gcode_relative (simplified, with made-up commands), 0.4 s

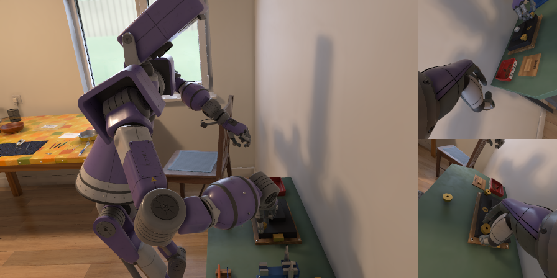R 401 -182 60, 0 -2 -100, 32 95 -2, 31, tips 16 24 124, 24 69 125, 6 70 125, -10 40 66. L 390 248 137, 34 6 -94, -71 67 -22, 10, tips 18 -29 107, 18 -64 108, 6 -44 74, -10 -41 66. Base. Camera 266 -961 686, -2 92 -38, 100 -1 -6

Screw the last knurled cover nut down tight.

T1 G91 G1 X0.6 Y0.3 Z0.0 A0.4 B0.1 C48.0 S30.6
